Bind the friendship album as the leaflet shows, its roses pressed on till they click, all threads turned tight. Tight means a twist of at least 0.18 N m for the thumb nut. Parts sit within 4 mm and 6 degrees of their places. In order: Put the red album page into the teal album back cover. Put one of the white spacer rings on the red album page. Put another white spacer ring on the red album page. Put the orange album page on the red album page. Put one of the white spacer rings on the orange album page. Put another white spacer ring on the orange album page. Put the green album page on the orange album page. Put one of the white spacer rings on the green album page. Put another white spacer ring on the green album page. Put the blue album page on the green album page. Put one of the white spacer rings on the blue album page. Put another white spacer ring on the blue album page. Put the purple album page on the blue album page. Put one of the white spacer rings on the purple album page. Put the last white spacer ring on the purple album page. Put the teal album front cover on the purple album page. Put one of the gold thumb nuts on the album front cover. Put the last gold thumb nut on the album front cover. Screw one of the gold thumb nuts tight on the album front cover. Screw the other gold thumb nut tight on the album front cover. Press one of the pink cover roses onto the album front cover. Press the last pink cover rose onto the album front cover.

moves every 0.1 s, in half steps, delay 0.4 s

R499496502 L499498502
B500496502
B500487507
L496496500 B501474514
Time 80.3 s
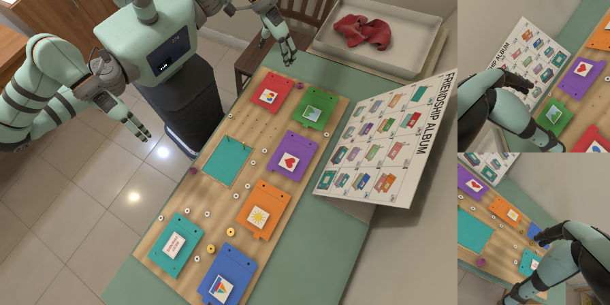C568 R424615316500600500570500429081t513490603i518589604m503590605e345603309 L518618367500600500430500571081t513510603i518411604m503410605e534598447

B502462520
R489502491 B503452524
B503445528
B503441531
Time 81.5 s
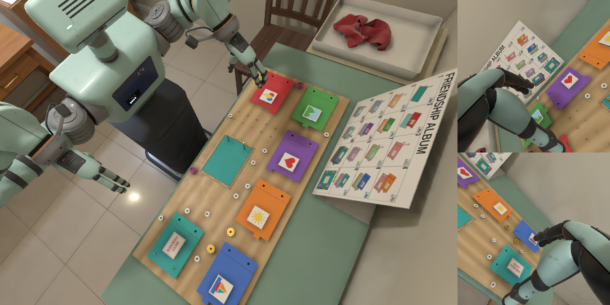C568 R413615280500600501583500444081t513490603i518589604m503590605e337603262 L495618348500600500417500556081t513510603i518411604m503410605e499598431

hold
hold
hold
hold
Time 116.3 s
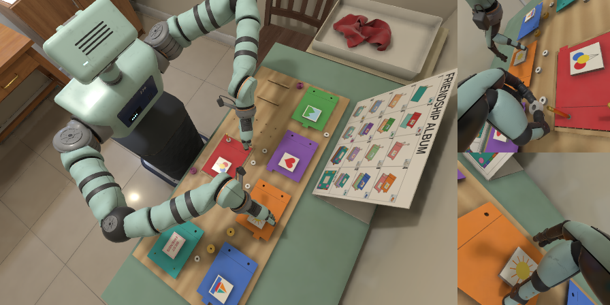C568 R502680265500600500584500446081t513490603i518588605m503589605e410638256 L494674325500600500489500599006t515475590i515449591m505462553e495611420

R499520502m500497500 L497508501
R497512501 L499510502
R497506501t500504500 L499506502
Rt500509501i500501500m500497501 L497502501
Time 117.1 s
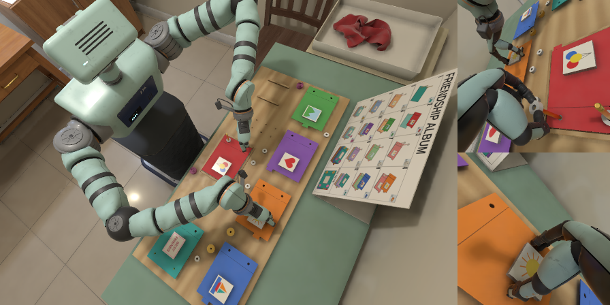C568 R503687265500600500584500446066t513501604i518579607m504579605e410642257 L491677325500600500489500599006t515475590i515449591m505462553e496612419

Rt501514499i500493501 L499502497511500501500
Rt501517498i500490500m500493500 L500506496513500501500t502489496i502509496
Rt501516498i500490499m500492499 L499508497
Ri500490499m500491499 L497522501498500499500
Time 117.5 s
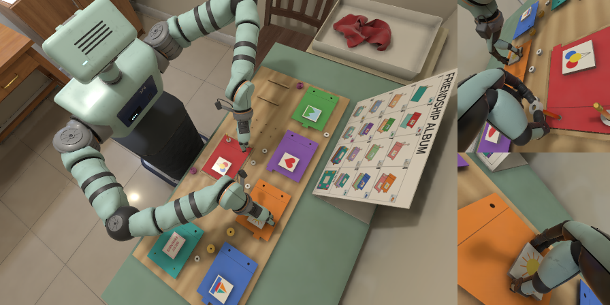C568 R502687265500600500584500446057t513507605i518579607m504575605e410642257 L491678325500600500489500599006t515475590i515449591m505462553e496613419

Rt501516498m500490499 L496544502491500500500i501510495e508526502
Rt501517498i500492500m500489499 L498550503489500499500e508530502
L498542503492500498500e507528499
L496528502496500500500t500495498i501505498
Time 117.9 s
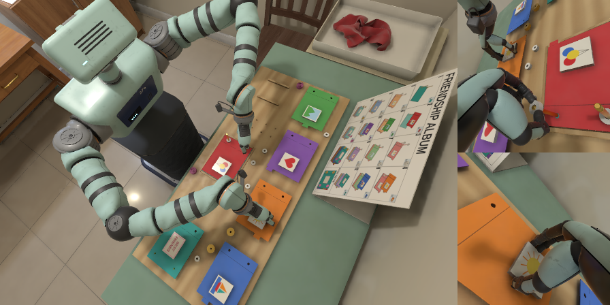C568 R503687265501600500584500446052t513510605i518575607m504574605e410642257 L491679325499600507489493599006t515474590i516449591m505462553e496612415

L497512501t499500500i501500500
Lt500501500i501499500
Lt500502500i500498500
L497486501t500502500i499498499
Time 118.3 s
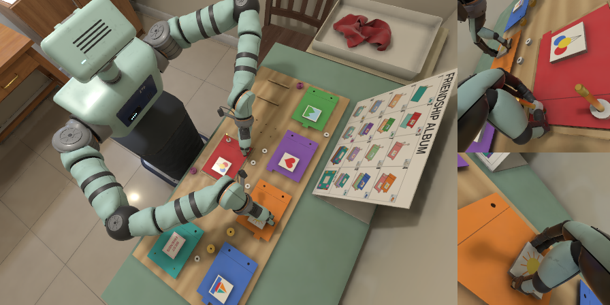C568 R503687265500600500584500447051t513510605i518574606m503573605e410641257 L491689325500600501489499599005t515473590i515450592m505462553e498618416

L497466501t500503501i499497500
R494492503 L500440500t499505501i499495500m500500501
R488476509 L500416500t499504500i499495500m500501505
R473464524t500518497 L519432499t499502499m500500505
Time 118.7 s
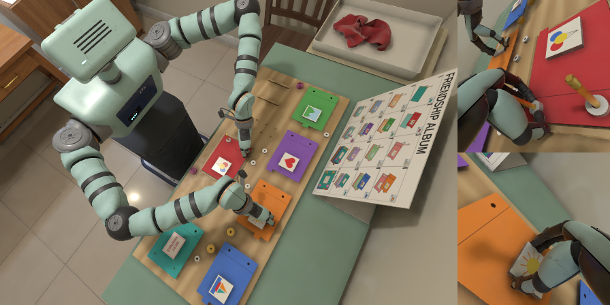C568 R503687265500600500585500447051t513510605i518574606m503573605e410641257 L491691325500600500489500599007t515475591i516448592m505462553e498619416

R453460542 L549482498m500500505
R442466554500498500500 L569522496m500500505
R439474559 L569538496
R436476560 L558538496m500501503
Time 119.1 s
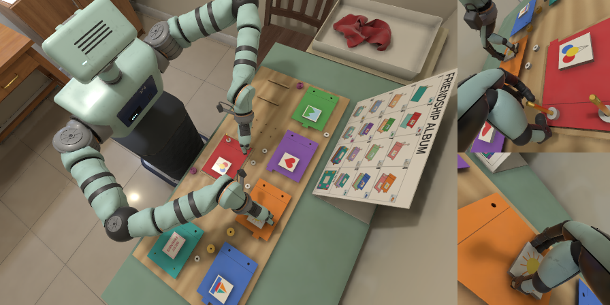C568 R502685266500600500584500446051t513510605i518574606m503573605e409640256 L492679325500600500489500599014t514480591i514443592m505463554e496613419

R435474562 L540530498
R434474564 L523516499m500500501
R433474561e496466500 L508504502
R437476558e498464503 Le501500494
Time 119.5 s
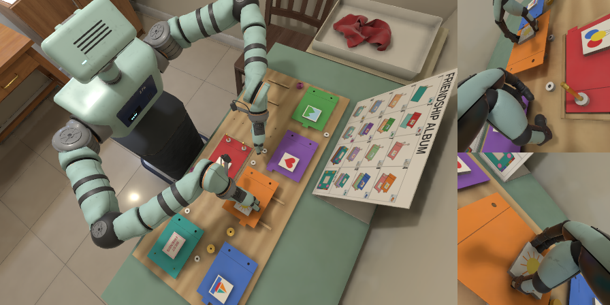C568 R490678277501600500585499447051t513510605i518574606m503573605e404636252 L505681324499600501489499599015t514480590i514442592m505463560e497617418

R442478554
R451482546
R465486533t499518497
R479490520
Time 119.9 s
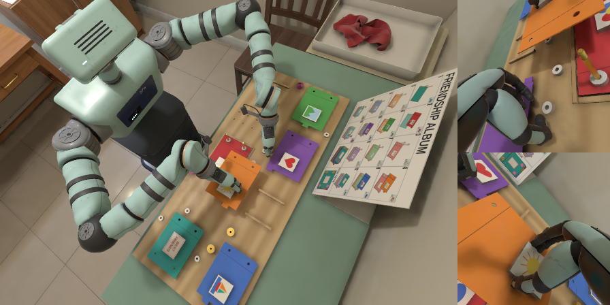C568 R476673290501600500585499447051t513510605i518574606m503573605e401629251 L511686324500600500489500599015t514480590i514442592m505464562e499622417

hold
R496496502
hold
hold
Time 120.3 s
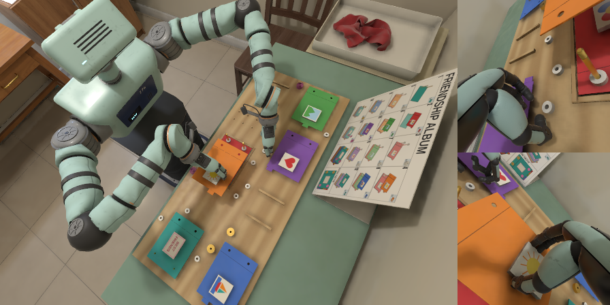C568 R466670300501600500585499447051t513510605i518574606m503573605e401622252 L511686324500600500489500599015t514480590i514442592m505463562e498621417

hold
hold
L496496500
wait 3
R504496516 L495510497
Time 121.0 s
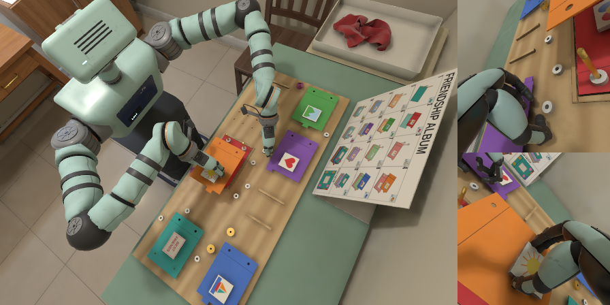C568 R465669301500600500585500447051t512510604i518574606m503574605e401621252 L511686324500600500489500599015t514480590i514442592m505463562e498621417

R514496531 L492522493
R518498540 L494524494
R519498543498500499500 L497522498
R514502531 L496516500
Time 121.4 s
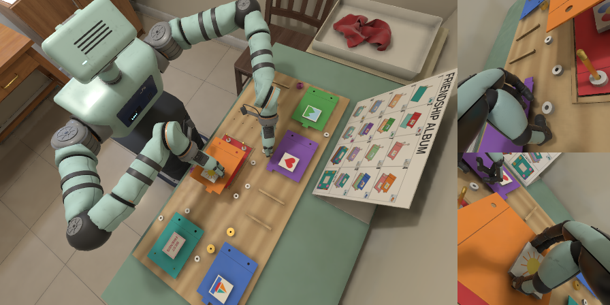C568 R465669302500600500585500447051t512510604i518574606m503574605e401621252 L511686324500600500489500599015t514480590i514442592m505463562e498621417

R506504517 L497508501
R499506506
R497508501 L496498500
R500506500
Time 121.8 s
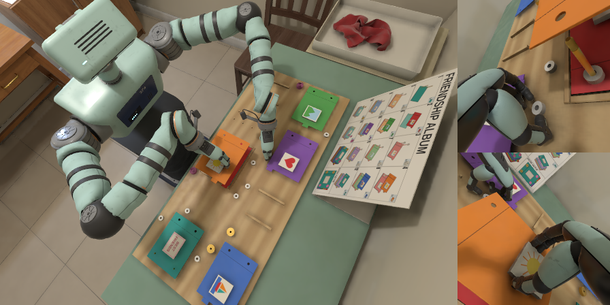C568 R470670310500600499585500447051t512510604i518574606m503574605e409620258 L511692322500600500489500599015t514480590i514442592m505463562e499623415

R500502500 L497498501
R497500501
R496498502
R495498501 Li500499501
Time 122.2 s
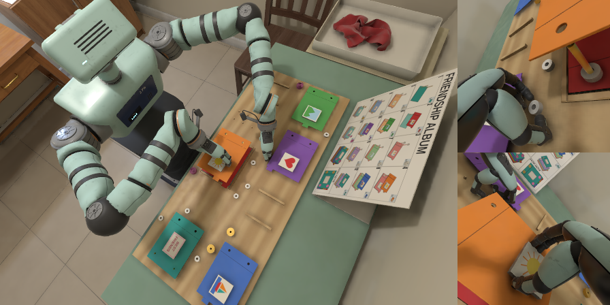C568 R470672311500600499585499447051t512510604i518574606m503574605e412621260 L510693322500600500489500599015t514480590i514442591m505463562e499624414

R496500500
R498502499
R500504500
R497502501
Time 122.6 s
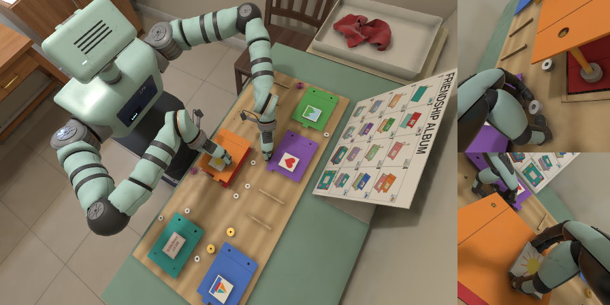C568 R470672312500600499585499447051t512510604i518574606m503574605e412622260 L510693322500600500489500599015t514480590i514442591m505463562e499624414

hold
hold
Li499499501
R499498502t500516498m501491498 Lt501497500i500502500
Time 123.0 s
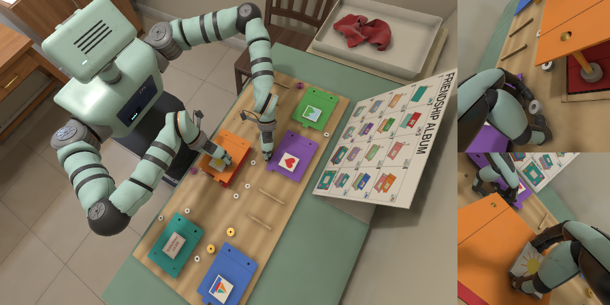C568 R470674311500600499585499447051t512510604i518574606m503574605e412622260 L510693322500600500489500599015t514480590i514442591m505463562e499624414

R500502500t499515498i500494500 Lt501495500i501505500
R500506500499500502500t499513498
R499504502i499495500 Li500505500
R498502503t500512499i499496500 Lt500498500i500505500
R496502502t500512499
R496506500t500511499i500496500m500492499 Lt500498500i501505500
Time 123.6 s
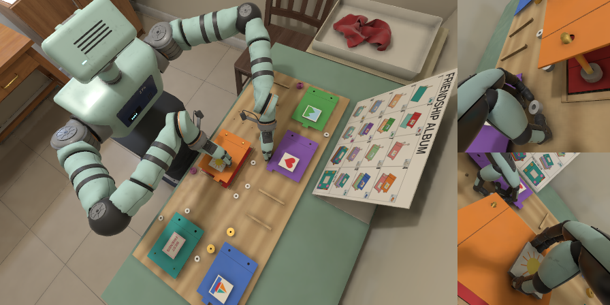C568 R470674311500600499585499447051t512510604i518574606m504574605e412623260 L510693322500600500489500599012t514478590i514443591m505463562e499624414

R498520499 Lt500501500i500501500
R498536499 Lt500499499i500502499m500500499
R497536501 Lt501496497i501504497m500500497
R499526502t500508499i500497500m500494499 L497494501
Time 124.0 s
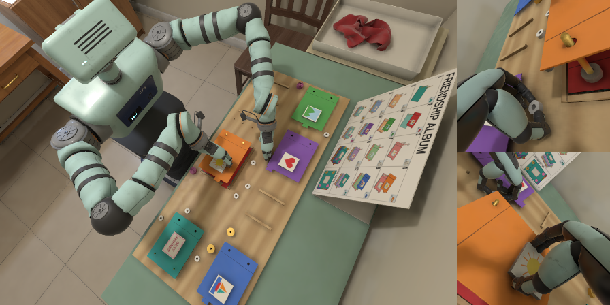C568 R470676312500600499585500447052t512510604i517574606m504574605e413623260 L510693322500600500489500599007t515475590i515447592m505463562e499624414

R497514501t500503500i500499500m500498500 L488476505t501494498i501506498m500500497
R497504501t500499500i500501500m500501500 L477454508t500495499m500500497
Rt500499500i500502500m500502500 L457438515
R498494499t500499500i500502500m500502500 L438432524m500500497e487452527
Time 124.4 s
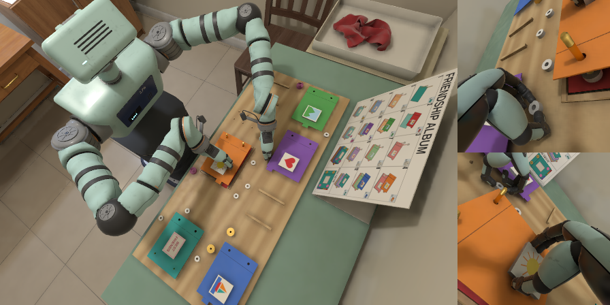C568 R470683311499600499585500447052t512510604i518574606m504573605e413628260 L510693322500600500489500599006t515475590i515449591m505463561e499624414

R504476493t500498500i500503500m500502500 L423438530t500494498e486452529
R514462483500498500500t500496500i500504500m500504500 L416448530e483460525
R532468463501484498500t500494500i500502500m500502500 L413466531m500500498
R546486448501470498500 L417486529
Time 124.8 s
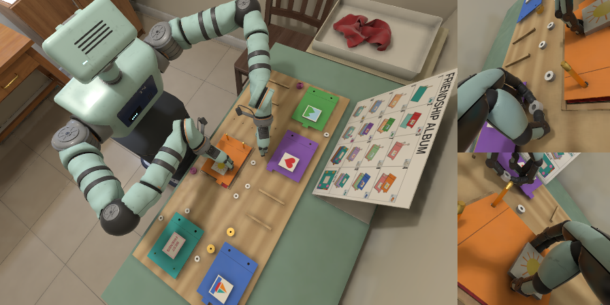C568 R471685311499600499585500447055t512508604i518575606m504575605e414630260 L506684324500600500489500599006t515474590i515449591m505463557e498619418

R542496450500466500500i500498499 L437494522
R528500463500466500500 L457498515m500499498
R514500480501478498500 L474498508
Ri500501500
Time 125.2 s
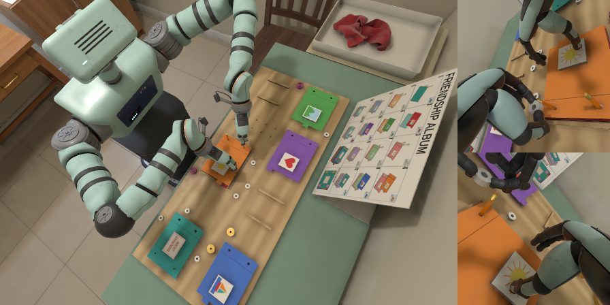C568 R475680307500600499588500452061t512504604i518579606m504578605e411629258 L488674331501600500489500599006t515474590i515449592m505463555e494609425

hold
hold
hold
hold
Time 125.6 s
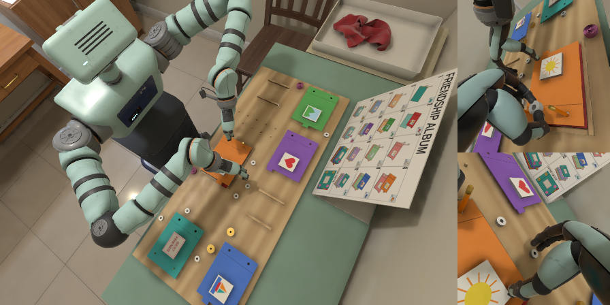C568 R482680299499600500596501473063t512502604i518577605m504578605e405635253 L478673335500600500489500599006t515474590i515449592m505462553e493607427

Rm500499500
Rt501497500i499503500m500490499
Rt500493500i497507500m500468484
Rt501490499i496510499m501462469
Rt500491499i496508499m502471464
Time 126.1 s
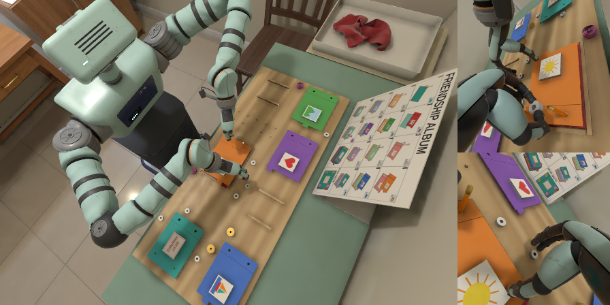C568 R482680299500600500596500473064t512502604i518578605m504578605e405635253 L478673335500600500489500599006t515474590i515449592m505462552e493607427

Rt500494499
hold
Rm500498494
Rm500500495
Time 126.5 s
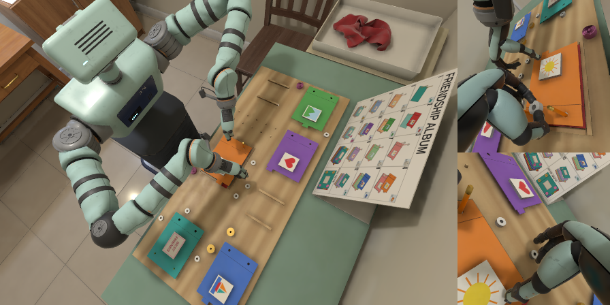C568 R482680299500600500596500473059t513494604i515587605m504543584e405635253 L478673335500600500489500599006t515474590i515449592m505462552e493607427

R501492498t500505501i500495501 L493500501
R508486491t500509500i500489495 L484506500
R516490479500492500500t500512496i500488492 L481510501
R527506469500478500500t500513489i500491489 L488510500
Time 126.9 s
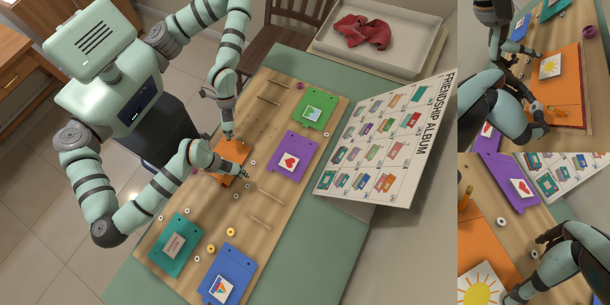C568 R482680299500600500596500473060t513489603i513587604m505536565e405635253 L478673335500600500489500599006t515474590i515449592m505462552e493607427

R531518465501468498500t500512487i500492489 L496508500
R530522464501464498500t500510490i500490493 L498508499
R524518470501464498500t501511495i501490496 L497508501
R515514481501464498500t501510498i501491499
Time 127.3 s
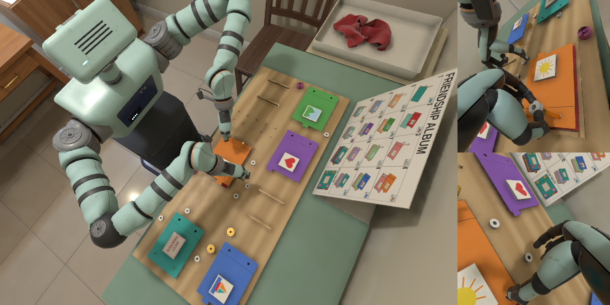C568 R485679296499600500597500478043t513500602i513574600m505537562e405635253 L476676335500600500489500599006t515474590i515449592m505462552e494608426

R508508491499472497500t501505499i501495500
R502502497i500497500
R498498499500498500500
hold
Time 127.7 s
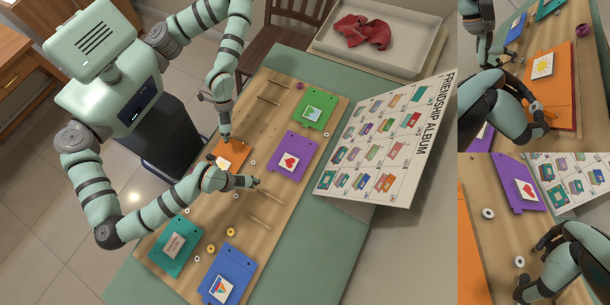C568 R491684288499600500600500505024t513514591i513563591m505537562e403642251 L476678335500600500489500599006t515474590i515449592m505462552e494609425

Rt500503500
R500504504t500501500i501497499 L498498499503500499500
R502518508t500501500i500499500 L499502497511500501500
R502526508t500501499i500497499 L499506497512500502500
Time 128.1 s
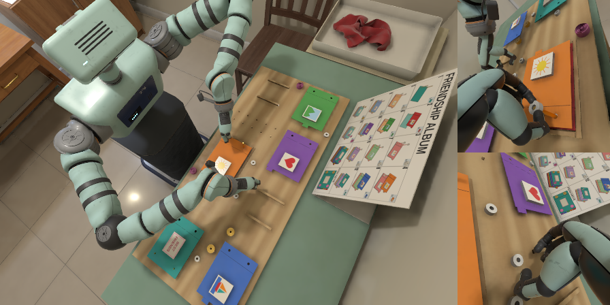C568 R492685287500600500599500514018t514517590i514559592m505537562e402644251 L476678335500600500489500599006t515474590i515449592m505462552e494609425

R499526506t500501500i500501500 L498508496
R498522503 L498518499498500499500
R499514502i500502501 L498534503492500498500
R499506502t500504501i500496501 L496538502489500499500
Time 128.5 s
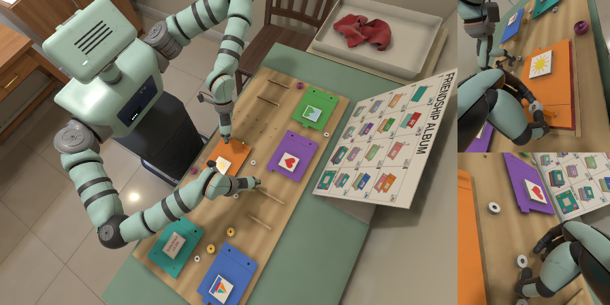C568 R493688288500600500599500514016t514519590i514558591m505537562e403645252 L476679335499600505489495599006t515474590i515449592m505462552e494609423

Rt500505500 L496532502491500500500
R497498501i500495500 L496520502t501497499i501503499
Ri501495500 L496508502t500501500i500501500
Rt501502500i501495500 L497502501i500499500
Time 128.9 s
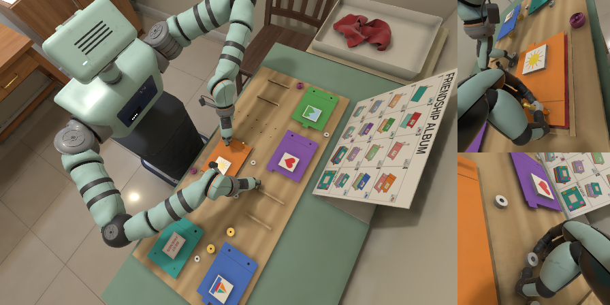C568 R493693289500600500599500514015t514520590i514558591m505537562e403648252 L476685335500600503489497599006t515475590i515450592m505462552e495612422

Ri501495500 Lt500502500i500498500
Rt500499500i500499500 L497486501t500502500i500497500
Rt500500499i500498499 L497464501t499503500i499497500e493474501
Rt500503498i500496498m500500498 L503440502499494497500t499504500i499494500m500501504e484458507
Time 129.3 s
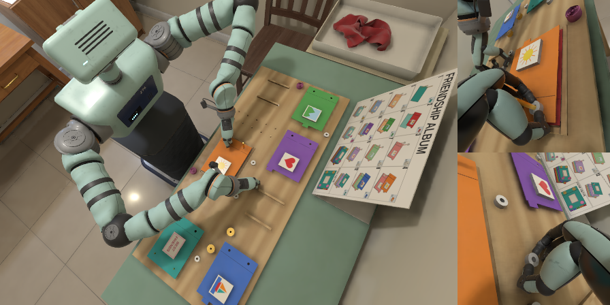C568 R493693289500600500599500514008t514525590i515553592m505537562e403649252 L476689335500600500489500599007t515475590i515449592m505462552e497616423

Rt500505497i501495497m500500497 L513422505499482497500t499502500m500501505
R496488507t500505498 L536436514500476500500m500500506
R496470519t500505499i501494498m500500497 L569472523502474501500i500499500m500500505
R498458540 L592498532500474500500m500500505
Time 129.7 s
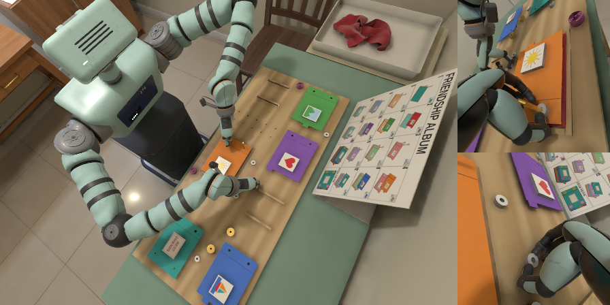C568 R493693289500600500599500514008t515524590i515551592m505537562e403648252 L476684335500600500489500599011t514478590i515446592m505462552e496614423

R497452565m500500497 L599504533500474500500
R496450580t501506498 L597504532500474500500
R493450586 L596504534501474498500m500500501
R494454584i501494497m500500498 L596506534501474498500
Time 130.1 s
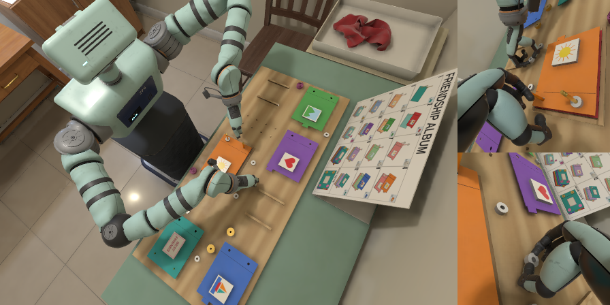C568 R492688293500600500599500514006t514525590i515551591m505537558e405646253 L490674339500600500468500595015t514480590i514442592m505463560e492608433

R494460579 L595504531499474497500e501508505
R495470566 L597504532499474497500e503506499
R496480548m500500498 L597504532501474498500e507510492
R496490528 L595506531501474498500e509510484
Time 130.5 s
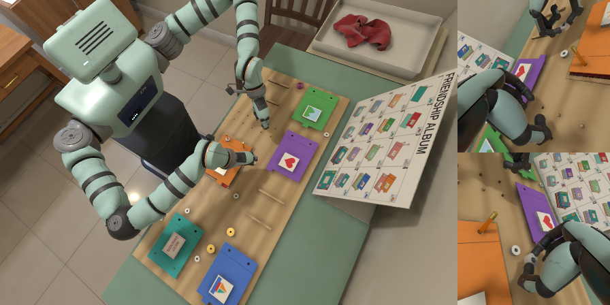C568 R492679309500600500599500514006t515525590i515550592m505537556e411641257 L510676346499600500452500588014t514480590i514442592m505463562e492611437

R497494510 L596506529501474498500e513514477
L593504527501474498500e515518474
L584502527499474497500e513514473
L568500522500474496500
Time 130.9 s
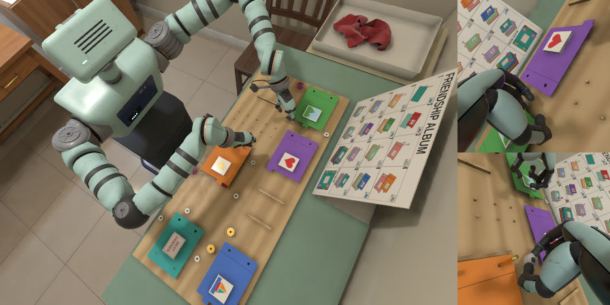C568 R492673322500600500599500514006t515525590i515550592m506537554e418636264 L532678353499600500436499577014t514480590i514442592m505463562e492613438

L548500516502474497500
L529498510501480498500
hold
hold
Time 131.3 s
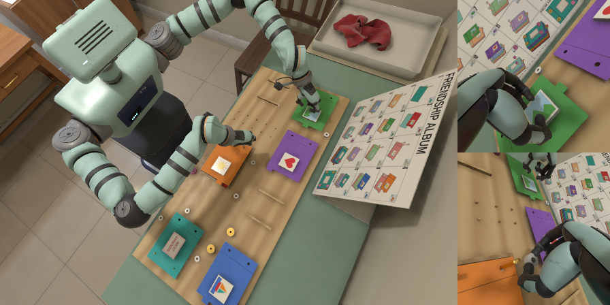C568 R492673323500600500599500514006t515525590i515550592m506537553e418635264 L554679360499600500420500561014t514480590i514442592m505463562e494615433

hold
hold
hold
L498496496
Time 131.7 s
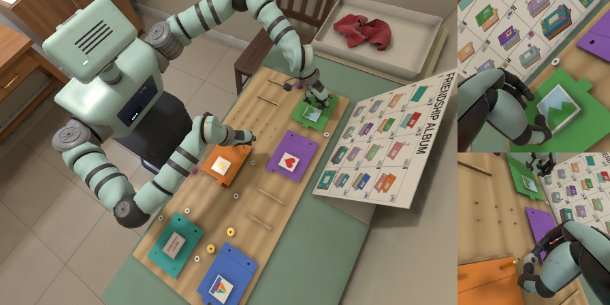C568 R492673323500600500599500514006t515525590i515550592m506537553e418635264 L558680361499600500415500553014t514480590i514442592m505463562e495616431

hold
hold
L496496500
hold
hold
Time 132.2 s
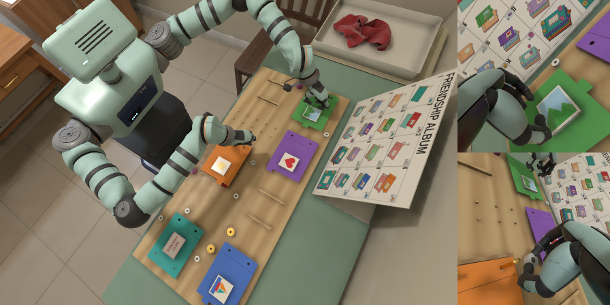C568 R492673323500600500599500514006t515525590i515550592m506537553e418635264 L558680361500600500415500553014t514480590i514442592m505463562e495616431

Lt501502503i500497504m500500503
Lt501510511i500487512m499499518
Lt501522514i501476513m498481536
Lt501526510i503476508m498454539
Lt499521503i504482501m499454526
Lt498511499m500464509
Lt498505499m500482500
hold
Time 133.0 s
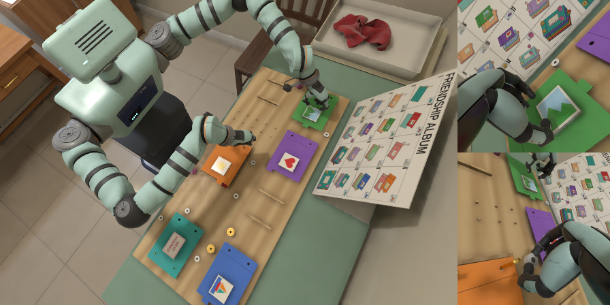C568 R492673323500600500599500514006t515525590i515550592m506537553e418635264 L558680361500600500415500553031t515489601i514429603m504462580e495616431

R496498502 L496498500t499495501i500502501m500502499
R495502509 L500510500t500490501i500508501m500510499
R494506515 L503522499t500494501i500508502m500501500
R496508511 L503526499t500495501m500502500
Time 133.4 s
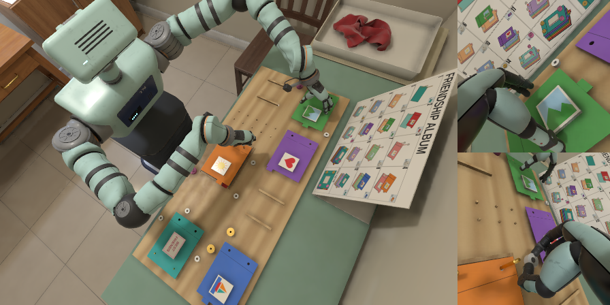C568 R492673323500600500599500514006t515525590i515550592m506537553e418635264 L558680361500600500415500553081t513509604i518411604m503414606e495616431

R496508502 L500522500t500499500i500501500m500503500
R496508500 L497514501t500497500i500503500m500505500
R496508500 L496508500i500502499m500505500
R497504501 Li500502499m500502500
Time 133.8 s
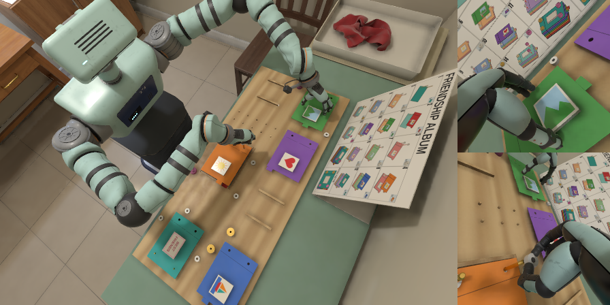C568 R491675325500600500599500514006t515525590i515550592m506537553e419636265 L559683361500600500416500554072t513502605i518418606m503417605e496618430

Lt500498500i500501500m500502500
Lt500493500i500503501m500505500
Lt500489500i500506501m500506500
R498498499t499507497i501492496m500501500 Lt500487500i500507500m501507500
